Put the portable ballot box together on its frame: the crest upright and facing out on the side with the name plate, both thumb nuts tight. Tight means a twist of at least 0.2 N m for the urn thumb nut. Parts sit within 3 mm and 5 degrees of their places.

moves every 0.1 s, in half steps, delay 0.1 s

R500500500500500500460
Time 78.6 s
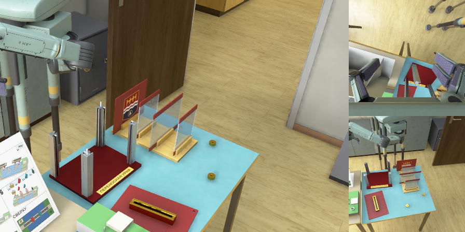C532 R373678535500600500522500598120e433655591

R512500508500496500460
R529500520500492502460
R555500535500484502460
R578502548501478504460
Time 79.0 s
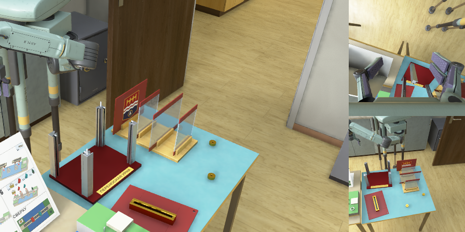C532 R377678539499600500518500598105e436655593

R589502558501474504460
R591502560501472504460
R591500560501472504460
R593500559503472503460
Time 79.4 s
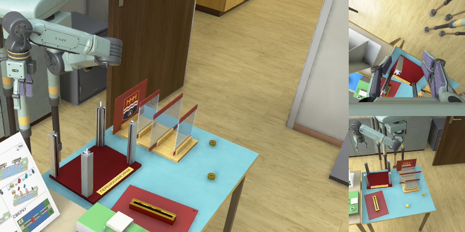C532 R396678551496600499498501600069e456656606

R595502561503472503500
R595502561501474504500
R593500559501474504500
R591500558501472504500e547498602
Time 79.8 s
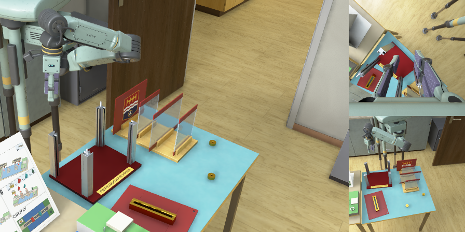C532 R417679565493600497477501597033e472659624

R593502559500472502500e541496610
R593500561500472502500e534510599
R591500558501474504500e523502603
R591502558501474504500e514496610
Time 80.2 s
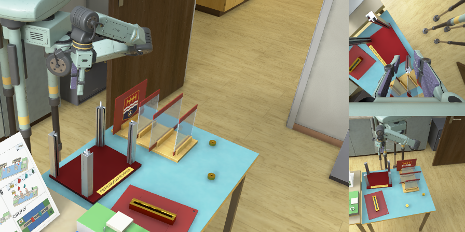C532 R437679578491600495457501590033e481661646

R591500560498472502500e512508600
R593502559498472502500e502504602
R593502557498474502500e491496598
R593502559498474502500e490506586
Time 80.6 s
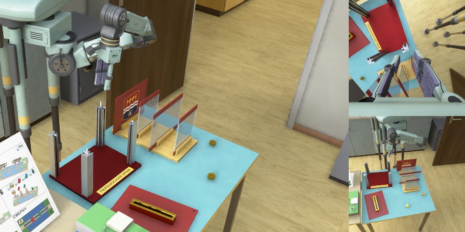C532 R457679591490599492439500579033e484662670

R593502559498472502500e491512578
R591502558498472502500e478494577
R591502558498474500500e476494569
R591502558498474500500
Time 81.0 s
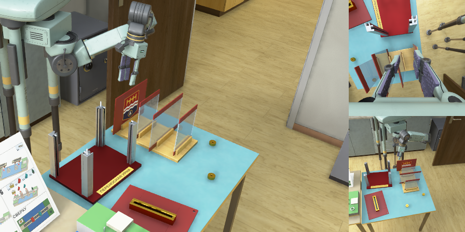C532 R477680604490599488424500565033e480663689

R581508550498476500500
R560516538500482500500e482496539
R536524523500488500500e481490533
R512526508e492500518
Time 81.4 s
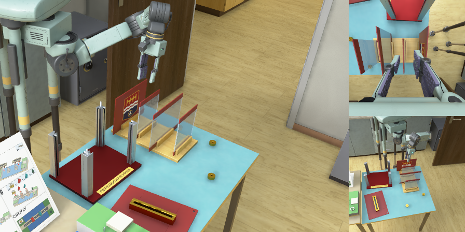C532 R493682615491598485415500552033e477664700

R504522501e498506509
R500510500
hold
hold
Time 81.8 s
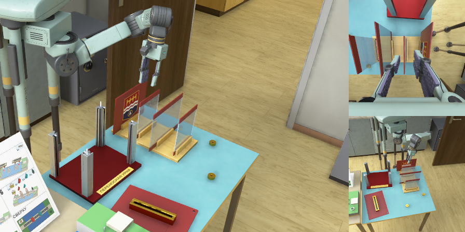C532 R494686615491598485414500551033e475664702

R502504498
R502520500
R504540499
R504568501
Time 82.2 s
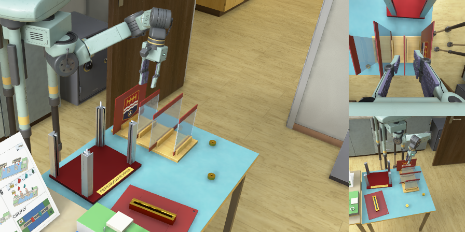C532 R494689615491598485414500551033e476665703

R504590501
R505594503
R503586503500500500466
R500560502
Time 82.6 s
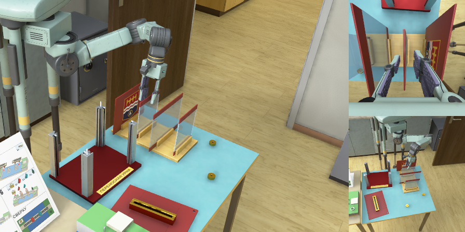C532 R495708615491598485414500551033e477675706

R500536502
R500518502
hold
hold
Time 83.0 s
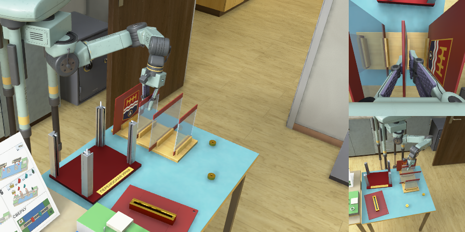C532 R495715616491598485414500551006e477680708

hold
R500476500
R500450500
R500420500
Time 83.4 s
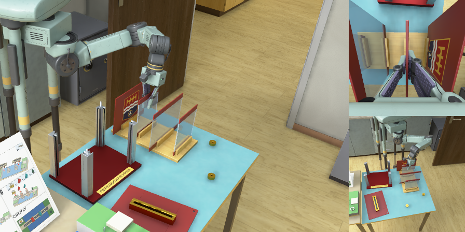C532 R495712616491598485414500552003e477679708

R500398500
R500390498
R500386498
R500388500
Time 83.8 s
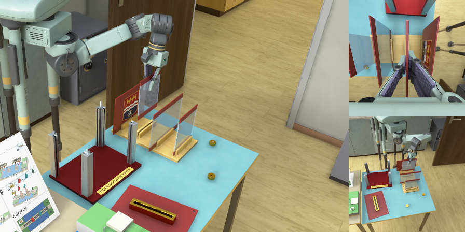C532 R495690616491598485414500551003e476668704

R500394500
R497408495500494500500
R491424488500488500500
R482454475500472500500
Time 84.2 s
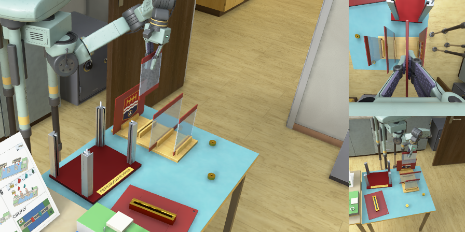C532 R495670615491598485413500550003e474656697

R473482461498456498500
R466496450498446498500e485472489
R461498445498438500500e503490475
R458500440498434500500e518504461
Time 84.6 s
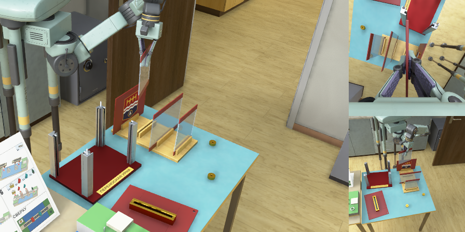C532 R488663606498598482401500516003e470648693

R458500440498432500500e515498456
R458500442498432500500e512494450
R458498440498432500500e510494443
R460498441498434498500e505490439
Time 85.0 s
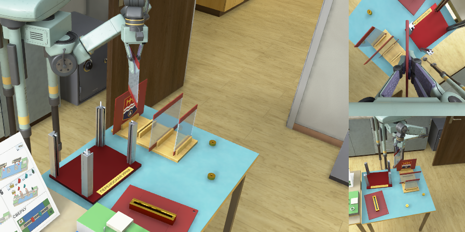C532 R479664592507598482406500465003e473648683

R458498442498434498500e505492431
R462500447498438500500e502492434
R467504452498444500500e495490442
R479518468498464498500e497496466
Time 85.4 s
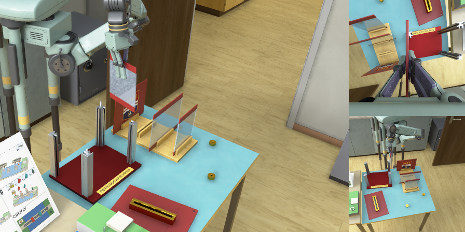C532 R471664580515598487433500426003e474645669

R486528485498480498500e501502487
R495524495
R500516498500498502500
hold
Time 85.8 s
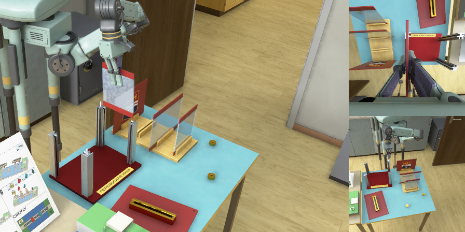C532 R468669576518598488444500417003e474645664

R500500500500500500500
hold
hold
R500502502
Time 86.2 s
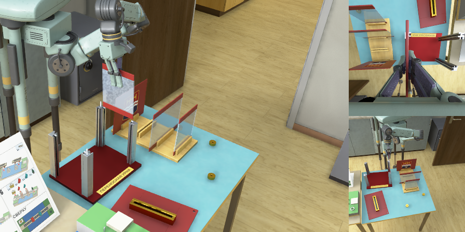C532 R468669576517598488444500417003e474646664

R500506502
R500508500
R498510500
R497508503
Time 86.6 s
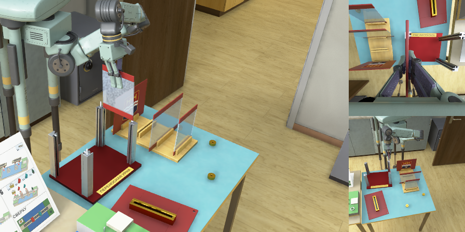C532 R468671576517598488444500417003e475646665

R497506503
R498506502
R500506500
hold
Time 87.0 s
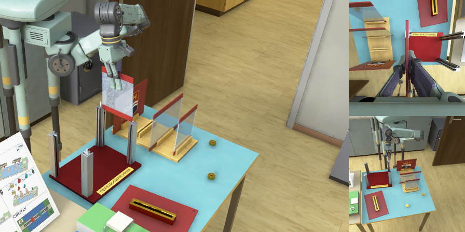C532 R468673577517598488444500417003e475647666

hold
hold
R502514500500500502500
R503532497503500503500
R505546497503500503500
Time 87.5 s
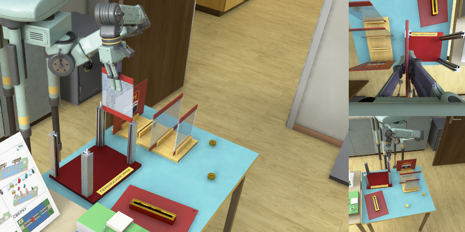C532 R468673577517598488444500417003e476648666

R503556497503500503500
R502572500
R502584500
R500592500e523542509
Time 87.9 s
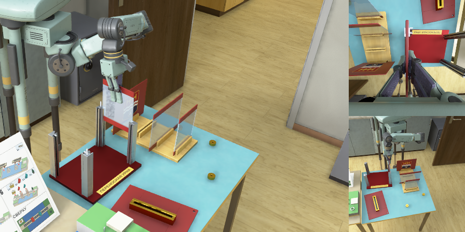C532 R469687576515598490444500417003e479653666

R500592500e522544507
R500584500e518538508
R500572500
R500550500
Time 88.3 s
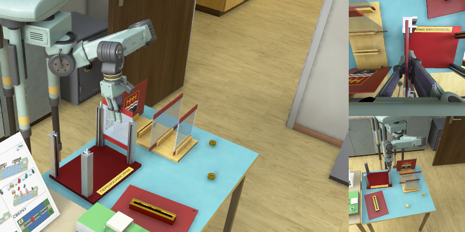C532 R469707576515598490444500417003e483662668

R500530502500500500510
hold
R498502500
hold
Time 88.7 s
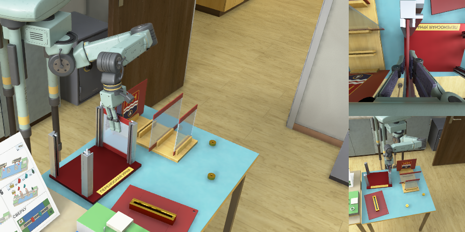C532 R469715576515598490444500417009e485665668

R500500500
hold
hold
hold
R500476500500500500518
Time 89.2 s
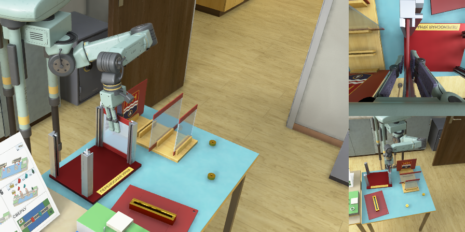C532 R469715576515598490444500417016e485665668

R500450500
R500422500
R502406502500502500500
R510416506500512500500
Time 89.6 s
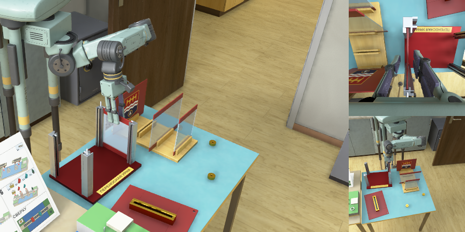C532 R469702576515598490444500417034e483660668

R524436515498524498500
R547454526495542497500e510526535
R564468537495558495500e518548545
R570478540495566495500
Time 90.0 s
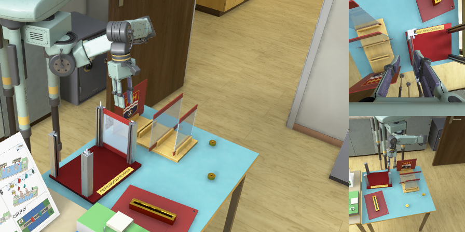C532 R474689579513598485429499429034e482659672

R571480544495568495500
R571480544493568495500e501526549
R571478542493570497500e491506551
R571476542493568497500e493504534
